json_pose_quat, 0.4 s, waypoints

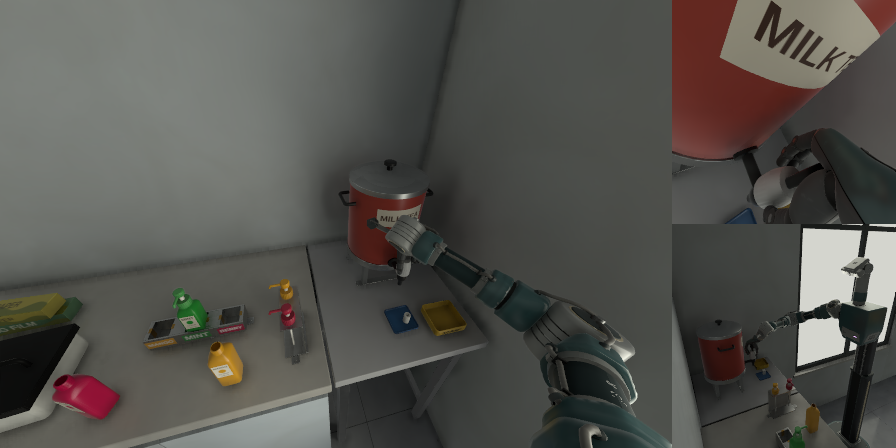R 570 -379 195, 1 1 -100, 55 -83 0, 46, tips 15 16 125, 24 77 125, 6 77 125, -10 40 66, -21 39 59. Base. Camera 139 -29 724, 78 -22 -58, -28 -96 0
{"arm": {"position": [0.570, -0.379, 0.195], "rotation": [0.002, -0.958, -0.287, -0.006], "gripper": 0.046, "thumb": [0.015, 0.016, 0.125], "index": [0.024, 0.077, 0.125], "middle": [0.006, 0.077, 0.125], "ring": [-0.010, 0.040, 0.066], "little": [-0.021, 0.039, 0.059]}, "base": [0.000, 0.000, 0.000]}

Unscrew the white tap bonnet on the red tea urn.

{"arm": {"position": [0.569, -0.379, 0.196], "rotation": [0.000, -0.976, -0.220, 0.001], "gripper": 0.040, "index": [0.024, 0.070, 0.125], "middle": [0.006, 0.071, 0.125]}, "base": [0.000, 0.000, -0.001]}
